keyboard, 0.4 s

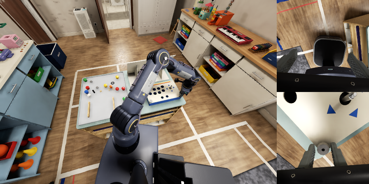R 366 683 428, 0 100 0, 33 0 94, 34. L -467 377 -148, 0 100 0, 12 0 99, 110. Base. Head -83 57. Camera 754, 0 83 55, 100 0 0

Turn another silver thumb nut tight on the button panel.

R> s1 q2 x34
